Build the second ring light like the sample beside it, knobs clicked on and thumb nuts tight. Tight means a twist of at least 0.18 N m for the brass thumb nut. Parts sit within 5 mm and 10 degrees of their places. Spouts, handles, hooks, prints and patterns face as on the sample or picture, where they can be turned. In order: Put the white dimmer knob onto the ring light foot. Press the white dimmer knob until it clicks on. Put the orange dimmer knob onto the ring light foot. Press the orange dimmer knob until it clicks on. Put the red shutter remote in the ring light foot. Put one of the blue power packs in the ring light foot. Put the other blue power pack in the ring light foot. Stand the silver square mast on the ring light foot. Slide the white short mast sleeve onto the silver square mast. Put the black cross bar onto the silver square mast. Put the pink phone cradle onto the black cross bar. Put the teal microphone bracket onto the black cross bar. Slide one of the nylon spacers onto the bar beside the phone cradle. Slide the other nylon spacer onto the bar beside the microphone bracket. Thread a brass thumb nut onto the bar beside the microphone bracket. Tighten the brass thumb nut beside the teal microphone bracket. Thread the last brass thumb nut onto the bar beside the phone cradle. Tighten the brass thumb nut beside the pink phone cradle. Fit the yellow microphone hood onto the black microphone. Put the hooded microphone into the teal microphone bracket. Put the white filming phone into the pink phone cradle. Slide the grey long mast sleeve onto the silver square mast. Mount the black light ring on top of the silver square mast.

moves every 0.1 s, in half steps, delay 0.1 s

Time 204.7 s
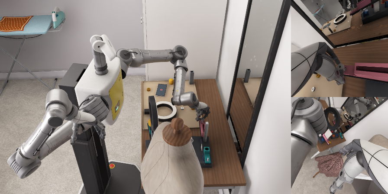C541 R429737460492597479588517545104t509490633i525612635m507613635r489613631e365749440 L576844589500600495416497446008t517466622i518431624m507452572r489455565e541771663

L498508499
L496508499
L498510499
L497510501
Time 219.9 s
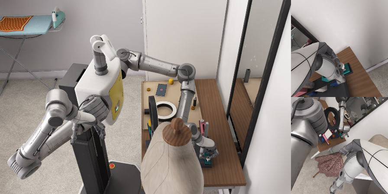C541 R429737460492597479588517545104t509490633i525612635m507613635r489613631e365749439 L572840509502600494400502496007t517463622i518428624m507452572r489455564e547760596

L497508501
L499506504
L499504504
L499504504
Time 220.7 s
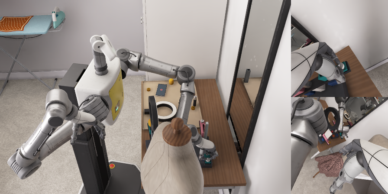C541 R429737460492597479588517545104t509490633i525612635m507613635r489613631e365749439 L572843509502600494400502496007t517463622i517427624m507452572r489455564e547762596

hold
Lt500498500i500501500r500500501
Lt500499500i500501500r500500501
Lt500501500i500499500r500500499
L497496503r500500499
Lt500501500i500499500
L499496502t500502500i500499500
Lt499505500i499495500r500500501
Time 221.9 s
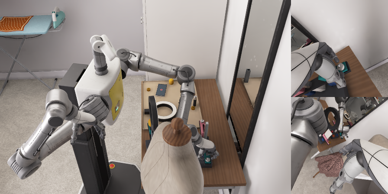C541 R429737460492597479588517545104t509490633i525612635m507613635r489613631e365749439 L572843509502600494400502496020t516474622i517422624m507453578r489457569e547762596

L497490503500502500500i500503500m500500502
L499484504500504500500i500502500
L498474506500506500500e504476506
L497468508500508500500
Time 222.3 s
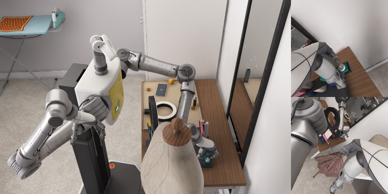C541 R429737460492597479588517545104t509490633i525612635m507613635r489613631e365749440 L572840510502600494400502498019t516474622i517424624m507453580r489456571e547759597

L500470506500506500500
L500480506500504500500
L499490504
L497494501500502500500
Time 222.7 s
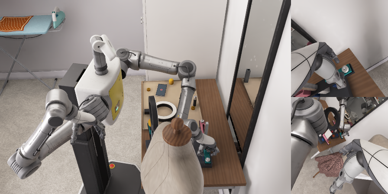C541 R429737460492597479588517545104t509490633i525612635m507613635r489613631e365749440 L572836510502600494400502502019t516474622i517424624m507453580r489456571e548756599

hold
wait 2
Lt499503504i500495505m500500506
Lt497513510i502482511m499497524
Lt495526511i505472511m498473546
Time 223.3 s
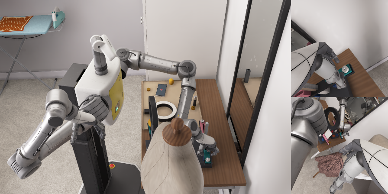C541 R429737460492597479588517545104t509490633i525612635m507613635r489613631e365749440 L572836510501600494400502502023t515476625i517420628m507454585r489456571e548756599

Lt495529506i505474505m500448545
Li506487501m501441526
Lt499509499i504494499m502465506
Lt499504499i503497499m501483500
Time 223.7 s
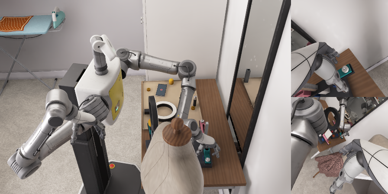C541 R429737460492597479588517545104t509490633i525612635m507613635r489613631e365749440 L572836510501600494400502502097t509507634i524390636m506397636r489456571e548756599

hold
L499496504t500498500i500501500m500504500
L500488506498504499500t501493501i500503500m500510500
L500474513498508499500t501491500i500505499m500512500
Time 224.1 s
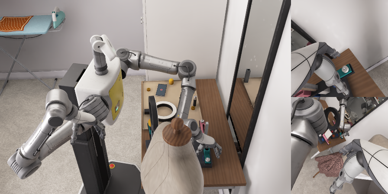C541 R429737460492597479588517545104t509490633i525612635m507613635r489613631e365749440 L572835510501600494400502503099t509507634i525393636m507392635r489456571e548755600

L498452523500516500500t502490500i501505499m500510500
L499432532501522498500t502490500i500505498m500510500e512446549
L499416544501530498500t502490500i500506499m500510500e511430570
L498410552500534500500t502490500i500507500m500511500e508426586
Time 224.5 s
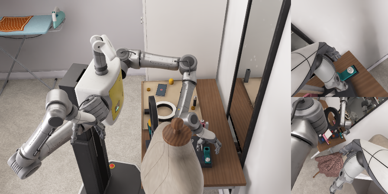C541 R429737460492597479588517545104t509490633i525612635m507613635r489613631e365750439 L572825515502600493401503516075t511494634i525401635m507406635r489456571e551745610

L500410559500538500500t502490500i500509500m500511500e501430592
L500414561500538500500t502490500i500510500m500505500e494434594
L500420561500538500500t500497500i500511500m500504500
L500424561502538501500t500498500i500505500
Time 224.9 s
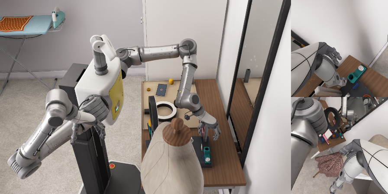C541 R429737460492597479588517545104t509490633i525612635m507613635r489613631e365750439 L572806527501600493409504541051t513482634i525412635m507417635r489456571e550731630

L500428561503540499500t500498500i500505500
L498432561501540498500i500501500m500502500
L499438563500538500500t500493499i500504499m500504499r500500498e466446577
L500442566500538500500t500501500i500501500m501500500r500500501
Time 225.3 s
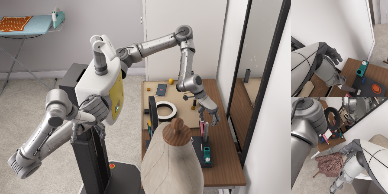C541 R429737460492597479588517545104t509490633i525612635m507613635r489613631e365750439 L572792539501600494425504565045t514480634i525418635m507420635r489456571e544720648

L499446568500538500500t500501500i500501500m500498500r500500501
L501454570500538500500
L499466574502538501500
L500478578502538501500
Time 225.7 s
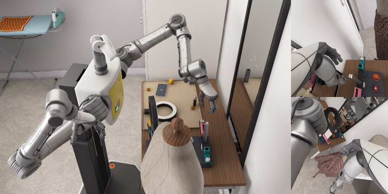C541 R429737460492597479588517545104t509490633i525612635m507613635r489613631e365750439 L572782553500600494445505584044t514479634i525419635m507419635r489456571e535712663

L500492578502538501500
L500506577503538499500
L499520574503538499500
L501534570502538501500
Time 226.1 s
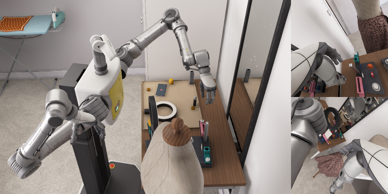C541 R429737460492597479588517545104t509490633i525612635m507613635r489613631e365750439 L572781569500600495471504596044t514479634i525419635m507419635r489456571e529713674

L499544563502538501500e496540530
L498552561502540501500e500544523
L498554559502540501500e504548518
L499556557500540500500e505548515
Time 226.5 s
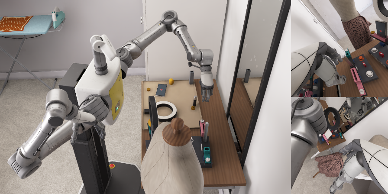C541 R429737460492597479588517545104t509490633i525612635m507613635r489613631e365750439 L572791582499600496499504600044t514479634i525419635m507419635r489456571e528722680

L499558557500538500500
L499558557503538499500
L499558557503538499500
L497558556503538499500
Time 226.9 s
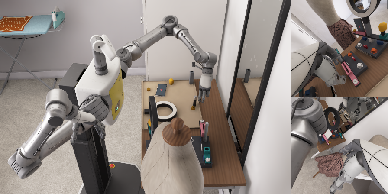C541 R429737460492597479588517545104t509490633i525612635m507613635r489613631e365750439 L572803593499600497526504596044t514479634i525419635m507419635r489456571e529732683

L498558559503538499500
L498558559501538498500e510536497
L500558561501538498500e508530496
L499560563503540499500
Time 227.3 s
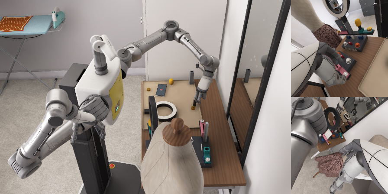C541 R429737460492597479588517545104t509490633i525612635m507613635r489613631e365750439 L572815605499600497552503586044t514479634i525419635m507419635r489456572e530739683

L499564563503540499500
L498564565503538499500
L498566567503538499500
L499568570503538499500e508534490
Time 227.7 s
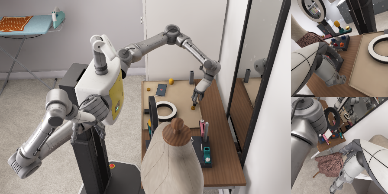C541 R429737460492597479588517545104t509490633i525612635m507613635r489613631e365750439 L572829619499600498574502568044t514479634i525419635m507419635r489456571e531747683

L498572571501538496500e507532492
Re500498500 L497574573501538496500e505538493
L498578571503536499500e506544489
L499578570503532499500e507544487
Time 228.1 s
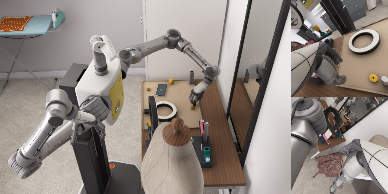C541 R429736460492597479588517545104t509490633i525612635m507613635r489613631e365749440 L572845634499600498589501545044t514479634i525419635m507419635r489456572e532755681

L498576559503526497500e504540489
L499564544503520497500
L501546528501512498500
L499530515501506498500
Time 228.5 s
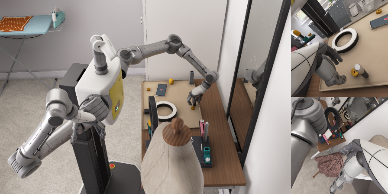C541 R429737461492597479588517545104t509490633i525612635m507613635r489613631e365750440 L572860645500600499596501528044t514479634i525419635m507419635r489456572e533763679

hold
L498502499
hold
hold
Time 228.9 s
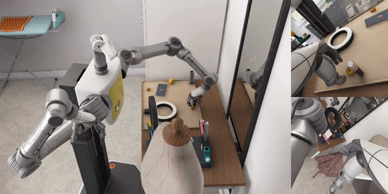C541 R429737461492597479588517545104t509490633i525612635m507613635r489613631e365750440 L572862646500600499596500527044t514479634i525419635m507419635r489456572e533764679

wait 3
L498498499
hold
hold
L497500501
L497506503
L495514507
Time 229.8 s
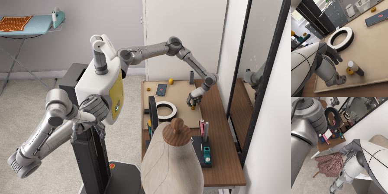C541 R429737461492597479588517545104t509490633i525612635m507613635r489613631e365750440 L572863646500600499596500527044t514479634i525419635m507419635r489456572e533764679

L493526513502500501500
L493534514
L494536511
L498534506
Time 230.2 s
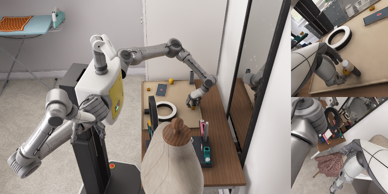C541 R429737461492597479588517545104t509490633i525612635m507613635r489613631e365750440 L571869648500600500596500527044t514479634i525419635m507419635r489456572e533769678

L497528501500500500500
L497518501
L498510499
hold
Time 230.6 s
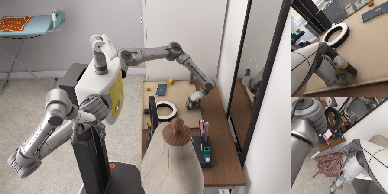C541 R429737461492597479588517545104t509490633i525612635m507613635r489613631e365750440 L571874649500600500596500527044t514479634i525419635m507419635r489456572e533772676

hold
hold
L499496502
Lt500499500i500501500m500501500
Lt501496500i500504500m500505500
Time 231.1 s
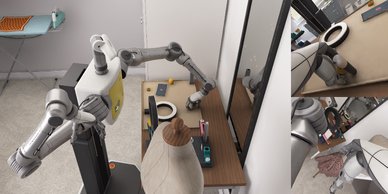C541 R429737461492597479588517545104t509490633i525612635m507613635r489613631e365750440 L571874649500600500596500527044t514479634i525420635m507419635r489456572e533772676

Li500504500
Lt501496500i500504500m500505500
Lt501497500i500504500m500505500
Lt500497500i500504500m500505500
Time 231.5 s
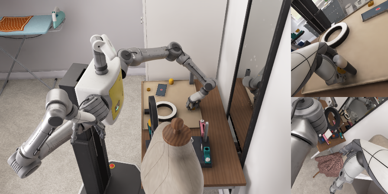C541 R429737461492597479588517545104t509490633i525612635m507613635r489613631e365750440 L571874649500600500596500527033t514475634i525425635m507426635r489456572e533772676

Lt500497500i500504500m500505500
Lt500497500i500504500m500505500
Lt501497500i500504500m500505500
Lt501496500i500504500m500505500
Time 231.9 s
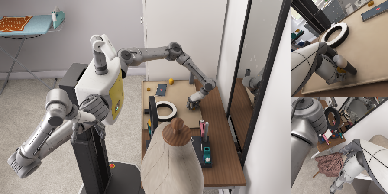C541 R429737461492597479588517545104t509490633i525612635m507613635r489613631e365750440 L571874649500600500596500527025t515472634i525430635m507432635r489456572e533772676

Lt500501500i500502500m500499500
Lt500495499m500502499r500500499
Lt501490498i499503499m500504498r500500497
Lt501488498i499504499m500505498
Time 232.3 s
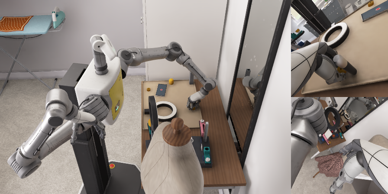C541 R429737461492597479588517545104t509490633i525612635m507613635r489613631e365750440 L571874649500600500596500527023t515471634i525431636m507432635r489456570e533772676

L497496501t500492498r500500497
L497488501t501491498i500505498m500505498r500500497e502484501
L498476499501498498500t500491498r500500497e505478504
L493460491500494500500t500491498r500500497
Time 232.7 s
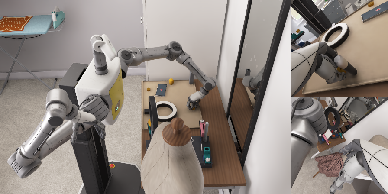C541 R429737461492597479588517545104t509490633i525612635m507613635r489613631e365750440 L571872649500600501596500527022t515471634i526431635m507433635r489456566e533770677

L485446478499488502500
L472438458499478502500t501490498i499504499r500499497
L464434441499470502500t501489497i499505499m500506498r500499497
L457434430497464501500t501488497i499506499
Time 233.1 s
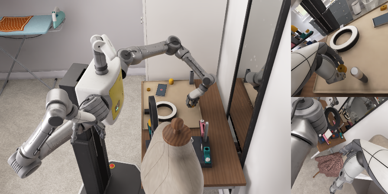C541 R429737461492597479588517545104t509490633i525612635m507613635r489613631e365750440 L566860641500600501591500541022t515470634i526431635m507433635r489455562e530761683

L455436425497462501500t501487497m499507498r500499498e481452529
L454442426499460502500t501488497
L456446427499460504500t501488497r500498499
L461450429497460503500t501487497
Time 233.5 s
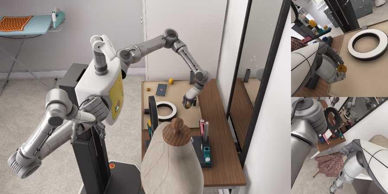C541 R429737460492597479588517545104t509490633i525612635m507613635r489613631e365750439 L557848625499600501576500565022t515470634i526431635m506433636r489454560e526752689

L463454430496460501500t501487497
L467458431497460501500t501487497e490470509
L472460431497460501500t501488497e497468501
L474460429497462501500t501488497e497474501
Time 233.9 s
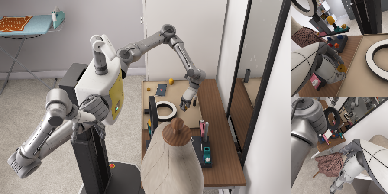C541 R429737461492597479588517545104t509490633i525612635m507613635r489613631e365749440 L551839610498600499555501584022t515470634i526431635m506433636r489453560e524746691

L479464429497462501500t501488497e501482498
L483464428497460501500t501488497e508476490
L485468429497460501500t501488497
L487470428498460499500t501488497
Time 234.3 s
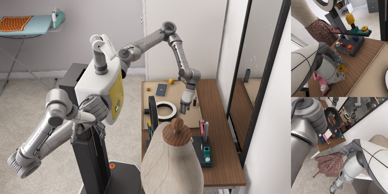C541 R429737461492597479588517545104t509490633i525612635m507613635r489613631e365749440 L547832595498600499529502596022t515470634i526431635m506433636r489453560e526741689

L490472426498460499500t501488497
L493472425496462501500t501488497
L495472424496462501500t501488497
L497476425498460499500t501488497
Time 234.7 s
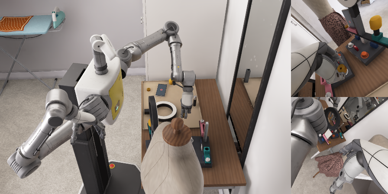C541 R429737460492597479588517545104t509490633i525612635m507613635r489613631e365749440 L546826580497600497501503600022t515470634i526431635m506433636r489453560e530741684

L501478424498460499500t501488497
L506480422496460499500t500488497
L511482421496460499500t500488497
L515486421498460499500t500488497
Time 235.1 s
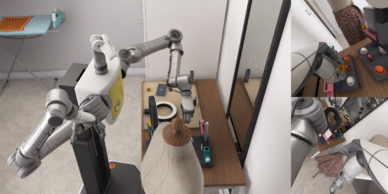C541 R429737460492597479588517545104t509490633i525612635m507613635r489613631e365749440 L547822563498600496473503596022t515470634i526431635m506433636r489453560e536754676

L518490419498460499500t500488497
L523494417498460499500t500488497i499507498
L527496416498460499500t500488497e535546406
L534500416498460499500t500488497e532536403
